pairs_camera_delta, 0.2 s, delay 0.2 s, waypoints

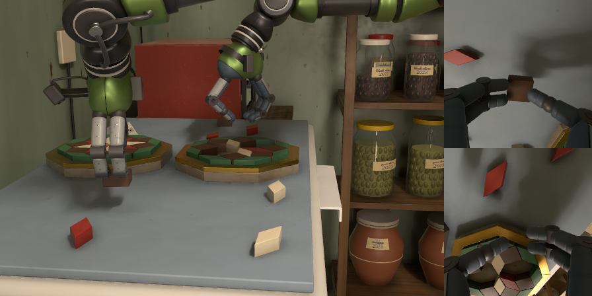R 37 -52 1072, 1 97 24, 93 -10 36, 23, tips 0 -20 129, 12 19 131, -12 19 131. L -145 35 748, 2 97 24, -4 -24 97, 24, tips 0 21 129, 12 -20 131, -12 -20 130. Base. Camera 273, -2 -97 -24

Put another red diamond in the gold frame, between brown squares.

R: position x=+10 y=-11 z=+43 rotation rx=+0.1 ry=+6.8 rz=+1.6 grip=+1 thumb thumb_x=+0 thumb_y=+0 thumb_z=+0 index index_x=+0 index_y=+0 index_z=-1 middle middle_x=+0 middle_y=+0 middle_z=-1 | L: position x=+35 y=-24 z=+45 rotation rx=+0.3 ry=-1.6 rz=+0.2 grip=-15 thumb thumb_x=+0 thumb_y=-6 thumb_z=-2 index index_x=+0 index_y=+5 index_z=-2 middle middle_x=+0 middle_y=+3 middle_z=-1 | base forward=+0 left=+0 turn_left=+0.0
